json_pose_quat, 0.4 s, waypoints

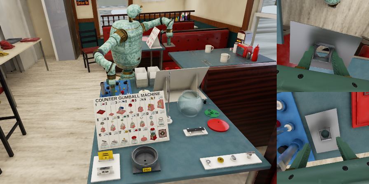R 265 -705 103, 1 3 -100, 53 -85 -2, 64. L 412 259 279, 0 0 -100, -49 87 0, 43. Base. Camera 1024 -1792 778, -40 79 -46, 90 43 -4
{"right": {"position": [0.265, -0.705, 0.103], "rotation": [0.011, -0.961, -0.277, -0.007], "gripper": 0.064}, "left": {"position": [0.412, 0.259, 0.279], "rotation": [0.002, 0.252, -0.968, 0.001], "gripper": 0.043}, "base": [0.000, 0.000, 0.000]}

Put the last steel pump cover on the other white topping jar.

{"right": {"position": [0.261, -0.714, 0.014], "rotation": [0.004, -0.961, -0.277, -0.006]}, "left": {"position": [0.412, 0.260, 0.280], "gripper": 0.033}}
